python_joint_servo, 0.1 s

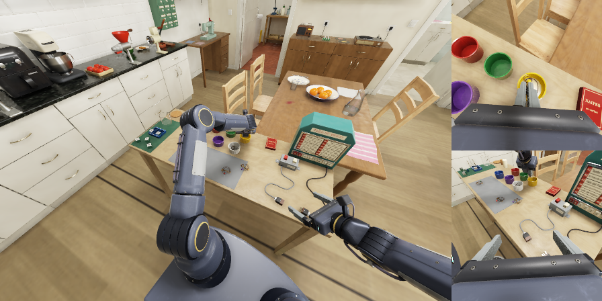R joints -4 15 -4 137 92 26 28, 394 -65 969, 43 68 -59, 86 -50 6, 110. L joints 20 55 21 70 96 -43 74, 700 364 876, 50 33 -80, 55 -83 0, 3. Torso joints 503. Camera 38 45 1515, 55 38 -74, 57 -82 0
right.servo_j([-0.073, 0.265, -0.068, 2.388, 1.610, 0.461, 0.494])
right.gripper.move(0.110)
left.servo_j([0.350, 0.959, 0.362, 1.217, 1.681, -0.747, 1.293])
left.gripper.move(0.003)
torso.move(0.503)

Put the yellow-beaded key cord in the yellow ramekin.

left.servo_j([0.345, 0.968, 0.363, 1.206, 1.681, -0.747, 1.288])
left.gripper.move(0.005)
